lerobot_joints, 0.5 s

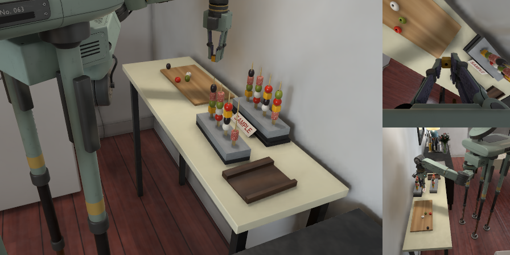R joints -45 109 74 97 69 103 -68, 706 -63 191, 1 0 -100, 18 -98 0, 20. Torso joints 596. Base. Camera -249 -710 598, 67 52 -53, 63 -78 4
{"j1.pos": -44.6, "j2.pos": 109.4, "j3.pos": 73.8, "j4.pos": 96.8, "j5.pos": 68.8, "j6.pos": 102.7, "j7.pos": -67.9, "grip.pos": 17, "t1.pos": 596.2, "forward.pos": 0.0, "left.pos": 0.0, "turn_left.pos": 0.0}

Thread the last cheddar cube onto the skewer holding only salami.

{"j1.pos": -38.7, "j2.pos": 112.1, "j3.pos": 68.6, "j4.pos": 107.2, "j5.pos": 61.9, "j6.pos": 102.3, "j7.pos": -70.9, "grip.pos": 16, "t1.pos": 596.3, "forward.pos": 0.0, "left.pos": 0.0, "turn_left.pos": 0.0}
